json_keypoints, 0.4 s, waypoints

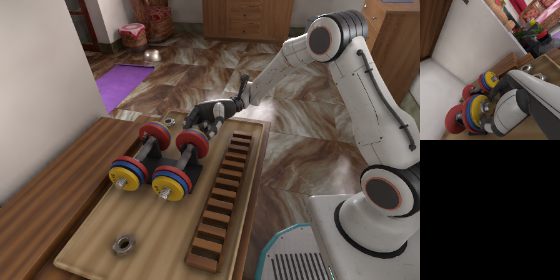R 518 -306 86, 34 93 -17, 93 -35 -6, 33, tips 21 29 176, 22 104 178, 9 62 105, -14 57 93, -31 55 84. Base. Camera 463 332 596, 2 -76 -65, -100 1 -4
{"arm": {"points": [477.4, -416.6, 106.2, 493.2, -296.2, 87.4, 542.5, -314.8, 84.1], "thumb": [21.2, 28.6, 176.4], "index": [21.7, 103.6, 177.8], "middle": [8.9, 61.7, 105.3], "ring": [-13.9, 56.7, 93.5], "little": [-30.6, 55.2, 84.2]}, "base": [0.0, 0.0, 0.000]}

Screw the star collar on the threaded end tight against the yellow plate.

{"arm": {"points": [477.9, -417.6, 106.0, 496.3, -298.2, 87.1, 540.4, -314.7, 84.1], "thumb": [21.4, 30.0, 177.1], "index": [21.6, 102.9, 177.8], "middle": [8.9, 61.7, 105.4], "ring": [-14.0, 56.6, 93.4], "little": [-30.3, 55.1, 84.2]}, "base": [-0.8, -0.6, 0.000]}
